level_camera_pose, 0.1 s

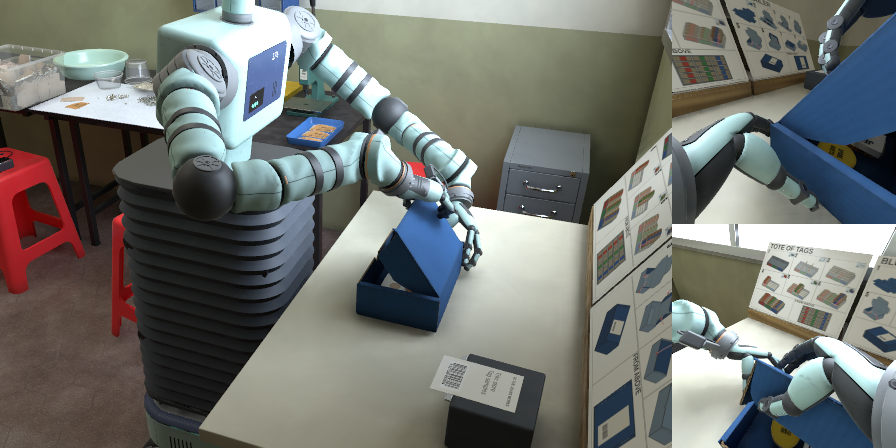R 177 539 1080, 12 81 57, 97 2 -23, 46, tips 14 8 104, 18 66 105, 4 68 105. L 229 650 1103, -54 67 -51, -69 1 73, 81, tips 12 10 103, 18 -89 104, 3 -90 105. Base. Camera 1462, 1 47 88, 100 -2 0
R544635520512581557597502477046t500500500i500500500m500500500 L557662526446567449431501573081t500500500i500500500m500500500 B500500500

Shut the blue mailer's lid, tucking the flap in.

R541640521523582553597488477030t499514499i500493500m500497499 L557663526
